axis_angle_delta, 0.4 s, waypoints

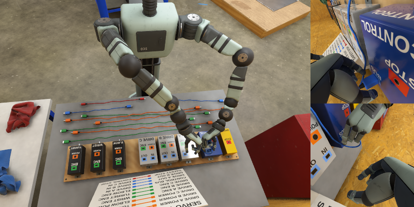R 641 140 991, 64 -19 -75, 28 96 0, 16, tips 13 19 105, 13 59 106, 5 37 62, -8 34 56. L 625 259 914, 82 3 -58, -1 100 4, 23, tips 12 -15 104, 13 -64 105, 6 -37 59, -8 -34 52. Base. Camera 795 -88 1778, -48 10 -87, 13 99 4

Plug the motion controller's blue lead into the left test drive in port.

right position: 0.0 0.0 0.0; rotation: 0.04 -0.52 0.85 0.6; gripper: 1.6; index: 0.0 0.0 0.0; middle: 0.0 0.0 -0.1; ring: 0.1 0.0 0.0
left position: -0.3 0.0 0.2; gripper: 2.1; thumb: 0.1 -0.1 0.1; index: 0.0 0.2 0.0; middle: 0.0 0.0 0.2; ring: 0.0 0.0 0.2
base: 0.0 0.0 0.0
